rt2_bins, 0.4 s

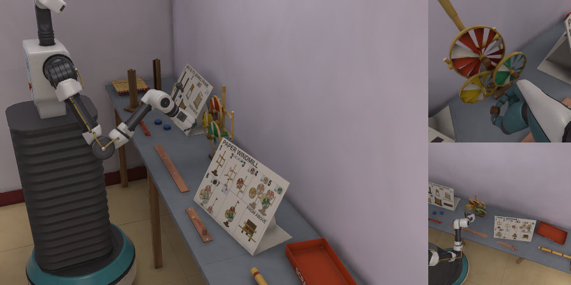R 526 -277 982, 40 64 -66, 57 -74 -37, 5, tips 16 32 124, 16 60 125, 6 45 63, -10 43 56, -22 42 51. Base. Camera -218 -2076 1917, 38 80 -47, 90 -43 1

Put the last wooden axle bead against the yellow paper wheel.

0 133 130 117 162 139 63 255 127 128 128 128 128 128 128 128 128 128 128 128 128 128 128 128 128 128
